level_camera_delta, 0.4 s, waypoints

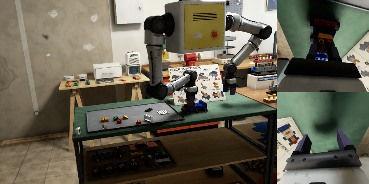R 634 515 1787, 0 100 0, 22 0 -98, 77. L 330 527 1675, 0 100 0, -22 0 98, 31. Camera 1436, -1 26 97, 100 6 0

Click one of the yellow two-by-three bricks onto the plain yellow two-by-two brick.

R500499500 L500504500500500500470
